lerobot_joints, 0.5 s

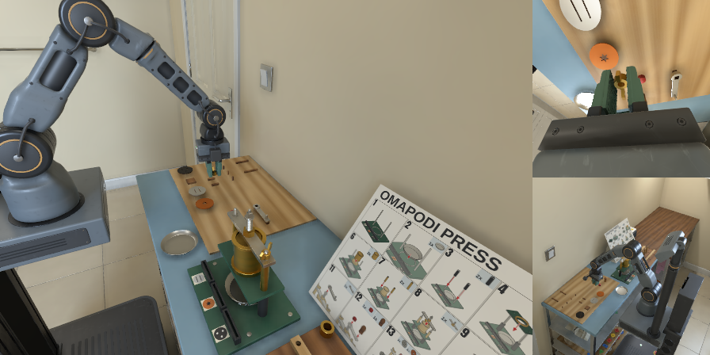R joints 0 29 108 1 42 -84, 499 4 126, 0 1 -100, 99 -12 0, 17. Torso joints 539. Base. Camera 251 -761 557, 44 75 -49, 88 -48 5
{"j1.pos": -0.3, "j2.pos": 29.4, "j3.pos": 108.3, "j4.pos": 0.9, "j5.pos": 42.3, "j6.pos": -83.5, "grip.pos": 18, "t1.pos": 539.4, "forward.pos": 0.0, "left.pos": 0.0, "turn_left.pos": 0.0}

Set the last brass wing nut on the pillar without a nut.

{"j1.pos": 16.9, "j2.pos": 23.6, "j3.pos": 107.6, "j4.pos": -0.1, "j5.pos": 49.1, "j6.pos": -93.3, "grip.pos": 9, "t1.pos": 539.4, "forward.pos": 0.0, "left.pos": 0.0, "turn_left.pos": 0.0}
